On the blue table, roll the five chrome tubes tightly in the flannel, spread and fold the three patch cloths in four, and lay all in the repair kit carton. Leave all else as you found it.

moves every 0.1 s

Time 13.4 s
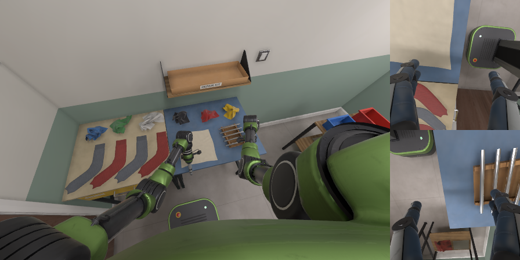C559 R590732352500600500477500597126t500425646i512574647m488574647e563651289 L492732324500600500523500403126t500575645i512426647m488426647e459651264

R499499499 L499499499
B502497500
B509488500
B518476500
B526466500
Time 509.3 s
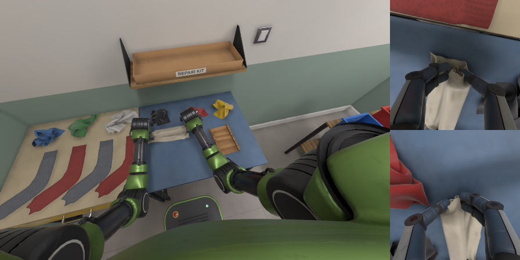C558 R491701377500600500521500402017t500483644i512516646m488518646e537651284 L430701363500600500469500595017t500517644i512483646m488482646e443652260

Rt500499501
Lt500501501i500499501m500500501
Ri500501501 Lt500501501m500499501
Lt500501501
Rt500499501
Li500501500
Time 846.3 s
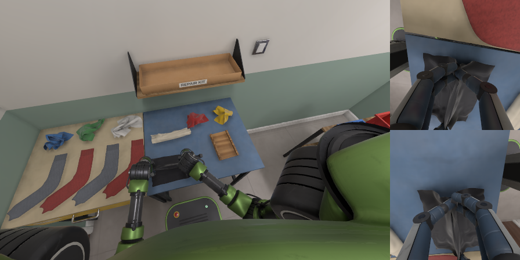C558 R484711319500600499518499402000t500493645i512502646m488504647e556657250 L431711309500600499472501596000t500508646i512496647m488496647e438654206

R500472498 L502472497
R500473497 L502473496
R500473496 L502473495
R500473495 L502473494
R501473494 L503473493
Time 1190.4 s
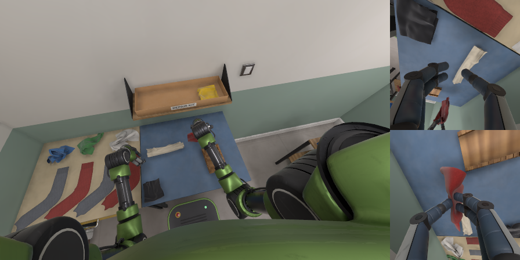C559 R503697363496598517507517402000t500488645i512505647m488507647e547656260 L419700322522597513445501584024t500521646i512480646m488480646e446656219

R501459492502510502500
R501459492502510501500
R501459493502510501500
R501459493502509502500
R501459493502509502500
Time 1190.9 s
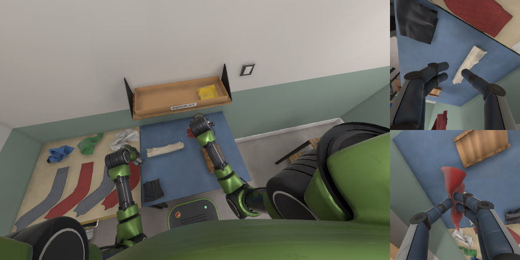C559 R500682358496598521492521402000t500488645i512505647m488507647e543660259 L416703320522597513445501584024t500521646i512480646m488480646e443659218

R500459494502509502500
R500459494502509501500
R500459495502509501500
R500459495501509501500
R499458496502509502500
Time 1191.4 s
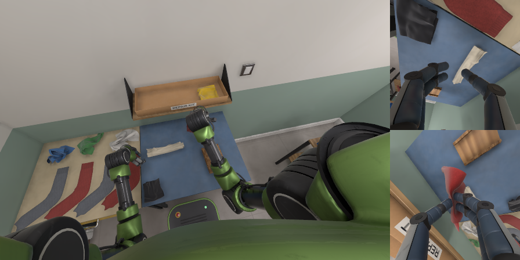C559 R500665356497597524479523405000t500488645i512505647m488507647e540659264 L416703320522597513445501584024t500521646i512480646m488480646e443659218

R499458497502509502500
R499458498503509501500
R498459499503509500500
R498459500503508500500
R498459501503508500500
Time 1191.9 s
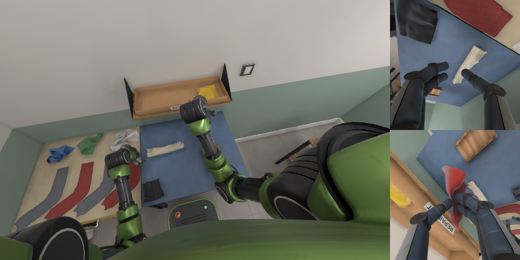C559 R499646356499596529466527410000t500488645i512505647m488507647e533657273 L416703320522597513445501584024t500521646i512480646m488480646e443659218

R497459502503507500500
R497459503503507500500
R497459504503507499500
R496459506504508499500
R495459507504508499500
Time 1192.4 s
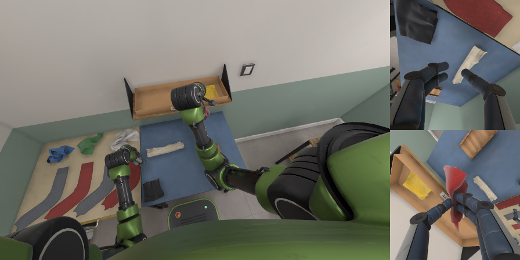C559 R498629359503594534456532416000t500488645i512505647m488507647e522651284 L416703320522597513445501584024t500521646i512480646m488480646e443659218

R494460510505510500500
R494463512505511500500
R493470517505514500500
R492477521504516499500
R491484527503518500500
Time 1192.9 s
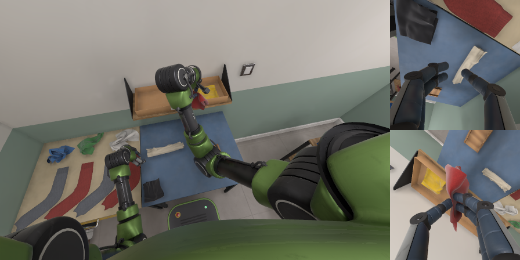C559 R495615366511592538441537428000t500488645i512505647m488507647e511643294 L416703320522597513445501584024t500521646i512480646m488480646e444659217

R490487532503519500500
R490490536502519500500
R490492537502518500500
R490495537502518501500
R489498537502518501500
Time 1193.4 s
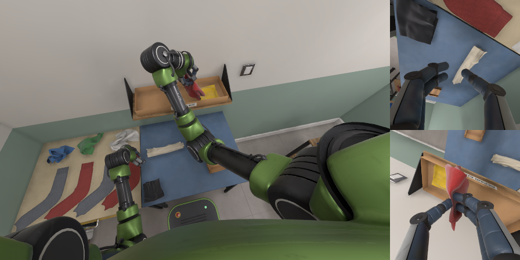C559 R490612382521591536423539449000t500488645i512505647m488507647e504631305 L416703320522597513445501584024t500521646i512480646m488480646e444659217

R489499538502518502500
R490500538501517503500
R490501537501516503500
R491502533501515503500
R493501527501512503500
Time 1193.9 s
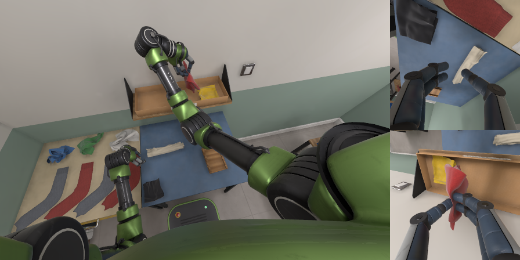C559 R485612397527591531413537468000t500488645i512505646m488507647e499616316 L416703320522597513445501584024t500521646i512480646m488480646e444659217

R496501519501509502500
R498500510
R500500503500502501500
R501499500
hold
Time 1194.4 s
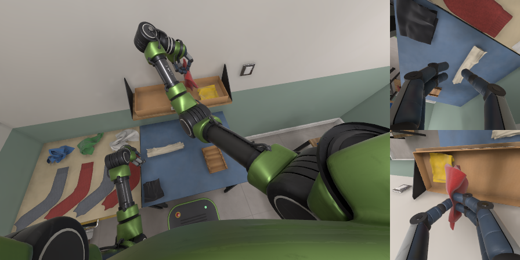C559 R484613402528592529410535476000t500488645i512505646m488507647e498609320 L416703320522597513445501584024t500521646i512480646m488480646e444659217

hold
hold
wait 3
R502502499
R503505499
R504510500500501500500
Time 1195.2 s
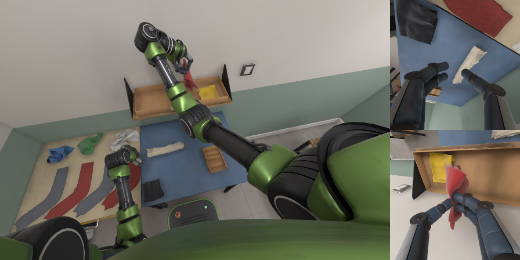C559 R484613402527592529410535475000t500488645i512505646m488507647e498610320 L416703320522597513445501584024t500521646i512480646m488480646e444659217

R506514500500502500500
R506517500499502500500
R507519500499502500500
R507520500499502501500
R507520501499502501500
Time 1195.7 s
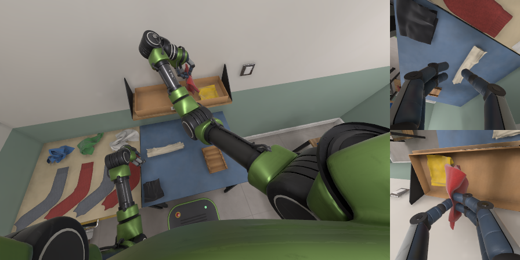C559 R486621403528592528409535478000t500488645i512505646m488507647e500613319 L416703320522597513445501584024t500521646i512480646m488480646e444659217

R506520501499502500500
R505520501498502500500
R505520500
R505520500498501500500
R505520500498501499500
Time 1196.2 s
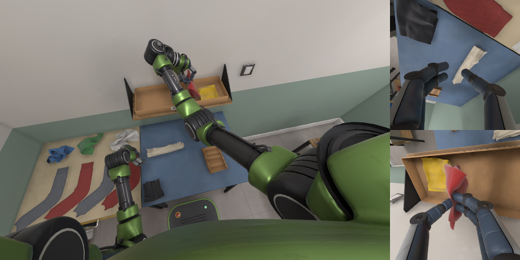C559 R488630404529593525408534479000t500488645i512505646m488507647e502615319 L416703320522597513445501584024t500521646i512480646m488480646e444659217

R504520500497501499500
R500518499
R495516498498501500500
R489512497
R484508496499500500500
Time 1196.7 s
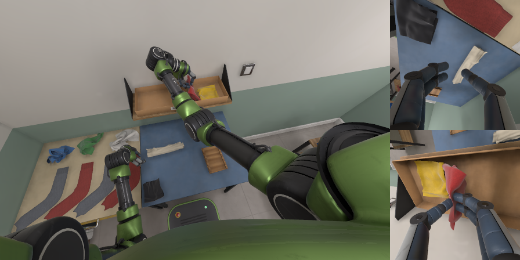C559 R487639404530593521408534479000t500488645i512505646m488507647e501615319 L416703320522597513445501584024t500521646i512480646m488480646e444659217

R482506495499500500500
R481506494
R482508494499500501500
R483508494499500502500
R484510495499500503500
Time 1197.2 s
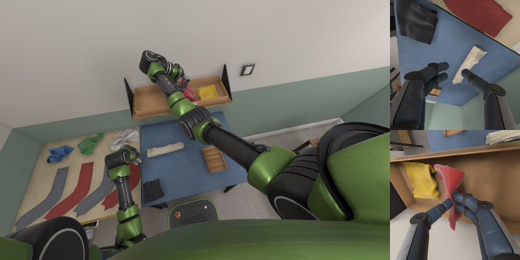C559 R479642402530593520408534479000t500488645i512505646m488507647e497611319 L416703320522597513445501584024t500521646i512480646m488480646e444659217

R485511495498501504500
R486513495498501504500
R487513496498501504500
R488515496498500505500
R489515496497500505500
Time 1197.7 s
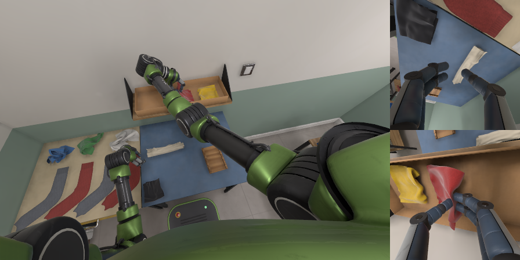C559 R472648400525595516406528478000t500489645i512505646m488507647e495607319 L416703320522597513445501584024t500521646i512480646m488480646e444659217

R491516496496500506500
R492517496496501506500
R493517497496501506500
R494516497497501506500
R496512498497500505500
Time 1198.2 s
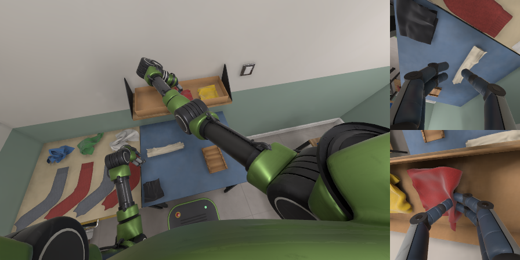C559 R467656399517598511404519478000t500489645i512505646m488507647e494603321 L416703320522597513445501584024t500521646i512480646m488480646e444659217

R499510498
R501505499499500502500
R501502498
hold
hold
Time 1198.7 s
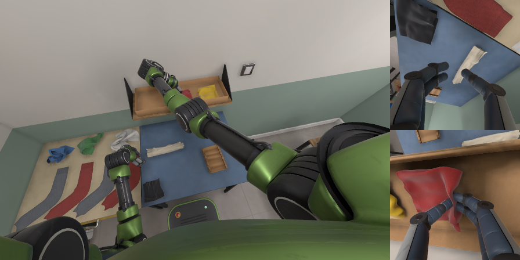C559 R466659399514599509404516478000t500489645i512505646m488507648e494603322 L416703320522597513445501584024t500521646i512480646m488480646e444659217

hold
hold
hold
R503499498
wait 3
R501499498t500526485i500479488m500476487
R500499498t500517491i500489493m500486492
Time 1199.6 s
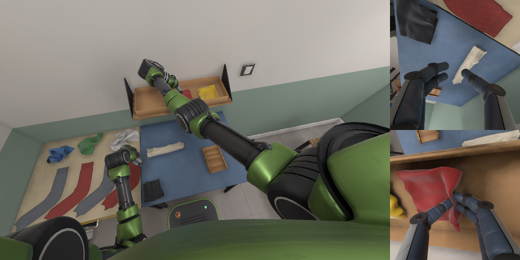C559 R466659399514599509404516478000t500489645i512505646m488507648e495603321 L416703320522597513445501584024t500521646i512480646m488480646e444659217

R499499498500500501500t500498498i500508499m500506498
R498499498t500484500i500521500m500520499
R498499497500500502500t500481501i500523500m500522499
R498499497t500483502i500519501
R498499497500500502500t500493501i500509500m500508500
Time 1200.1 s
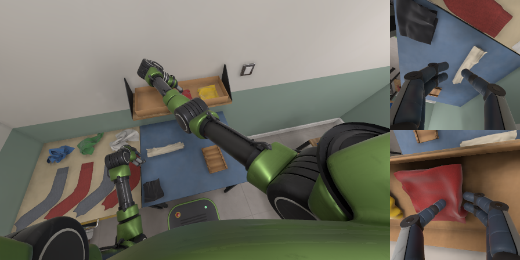C559 R465659399513599509404514478032t500475645i512523646m488524646e494603321 L416703320522597513445501584024t500521646i512480646m488480646e444659217

R497499497i500502500
R497499498500500502500
R497499497
R498499497501500502500
R498499497
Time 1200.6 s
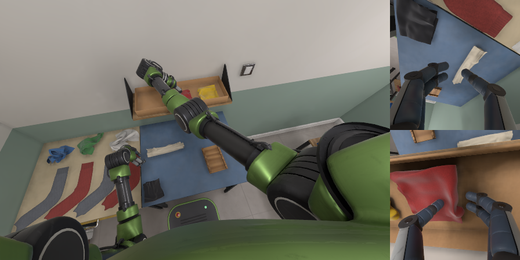C559 R463659398510599509403512478041t500470645i512528646m488529646e494603321 L416703320522597513445501584024t500521646i512480646m488480646e444659217

R499500498
R499498498500499501500
R499495498
R500492497501497500500
R500487498503496499500
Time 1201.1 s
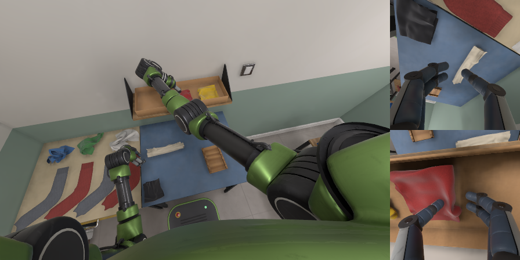C559 R462658398509599510403511476041t500470645i512528646m488529646e494604320 L416703320522597513445501584024t500521646i512480646m488480646e444659217

R500483497504494498500
R501478497504491498500
R502476497503488497500
R503476497503487497500
R503478497502488497500
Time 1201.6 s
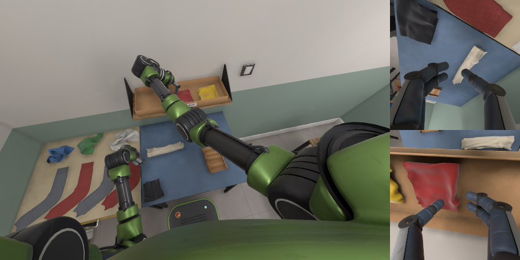C559 R462649398510598516408516464041t500470645i512528646m488529646e494611316 L416703320522597513445501584024t500521646i512480646m488480646e444659217

R503483496502491497500
R503486497501493498500
hold
hold
hold
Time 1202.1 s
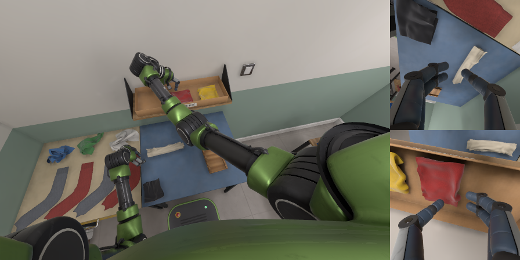C559 R462644397511598518413519455041t500470645i512528646m488529646e495614315 L416703320522597513445501584024t500521646i512480646m488480646e444659217

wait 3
R501499499
hold
hold
R505499500500501500500t500504500i500496500m500496500
R510499501t500512500i500489500m500489500
R518499502500503501500t500512500i500489500m500489500
R523500503500504501500t500508500i500493500m500492500
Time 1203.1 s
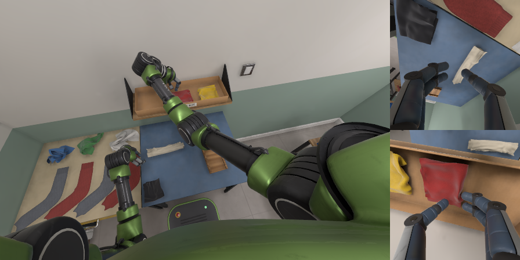C559 R465644398511598518412518456024t500479646i512521646m488521646e496615315 L416703320522597513445501584024t500521646i512480646m488480646e444659217

R528500505500505501500t500507498i500495499m500495499
R531501505500505501500t500503500i500498500m500498500
R532501505500506502500t500506498i500496499m500496499
R532501505500506502500t500513494i500489496m500490496
R531501505500506502500t500501500i500499500m500499500
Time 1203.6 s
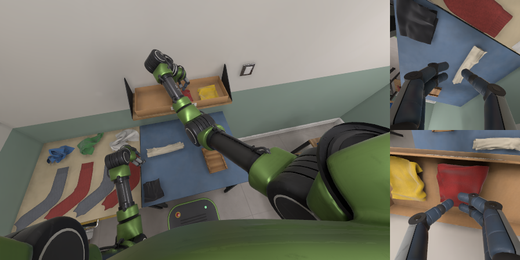C559 R478645400510598517408516465003t500492642i512511644m488512644e502619316 L416703320522597513445501584024t500521646i512480646m488480646e444659217

R531502506500506501500t500505498i500496499m500496499
R531502506500505502500t500492504i500504503m500504503
R531503506500505502500m500502502
R531505505500505502500
R531506505500505502500
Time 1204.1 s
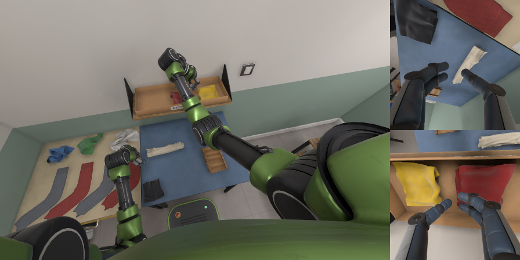C559 R490646403509598516405513471012t500485645i512514647m488514647e509622318 L416703320522597513445501584024t500521646i512480646m488480646e444659217

R529506505500505502500
R527506505500504502500
R522505504500503502500
R516504502500502501500
R509502501
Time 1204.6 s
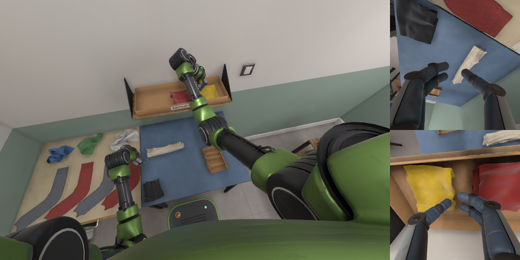C559 R501649405507599516403511477013t500485645i512514647m488514647e515625319 L416703320522597513445501584024t500521646i512480646m488480646e444659217

R504501500500501500500
hold
hold
R503500497
R506503494
R511507491500500501500
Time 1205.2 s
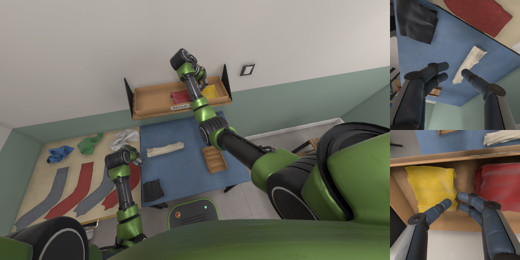C559 R502649405507598516403511478013t500485645i512514647m488514647e516625319 L416703320522597513445501584024t500521646i512480646m488480646e444659217

R514511490499500501500
R515513490498500501500
R514515492498500501500
R511513494498500501500
R508511496498500501500
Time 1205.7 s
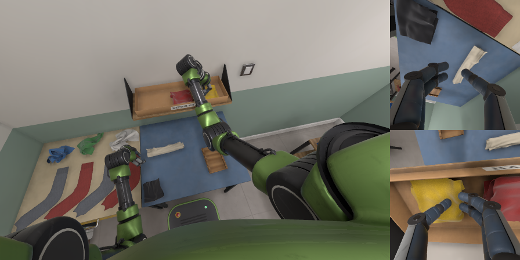C559 R507655402506599514403509477013t500485645i512514647m488514647e520631316 L416703320522597513445501584024t500521646i512480646m488480646e444659217

R507508498
R507506500499500501500
R507505500499500501500
R508504500499500501500
R509504500499500501500
